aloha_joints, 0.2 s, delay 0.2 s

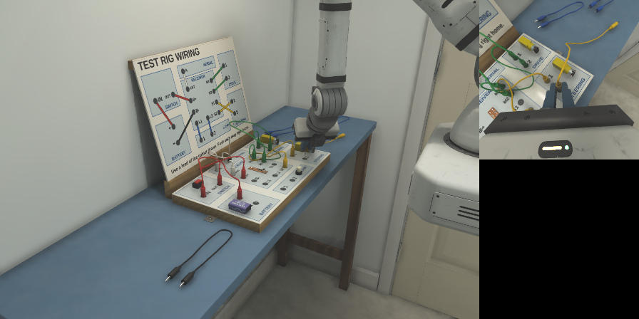R joints -3 46 137 50 -40 3, 486 -92 890, 41 -48 -78, -76 -65 0, 10. Torso joints 613. Base. Camera 91 908 1346, 48 -77 -43, -85 -53 0
[-0.044, 0.797, 2.383, 0.875, -0.705, 0.049, 0.09, 0.613, 0.000, 0.000, 0.000]

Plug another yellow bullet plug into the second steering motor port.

[-0.052, 0.818, 2.382, 0.866, -0.718, 0.072, 0.00, 0.613, 0.000, 0.000, 0.000]
